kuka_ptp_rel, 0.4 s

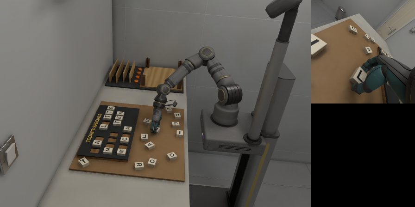R joints 66 60 70 120 -36 31 -54, 425 71 29, 0 0 -100, 30 95 0, 44, tips 13 10 105, 18 66 105, 3 67 105. Torso joints 573. Base. Camera 394 1312 939, 3 -86 -52, -100 -7 6

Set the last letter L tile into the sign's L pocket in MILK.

PTP_REL {A1 0.89, A2 -0.89, A3 1.66, A4 0.23, A5 0.87, A6 1.09, A7 0.28}
GRIP(22.4)
SET_thumb({thumb_x 1.0, thumb_y 7.9, thumb_z -0.7})
SET_index({index_x -0.9, index_y -6.0, index_z -0.7})
SET_middle({middle_x 0.0, middle_y -3.3, middle_z -0.6})
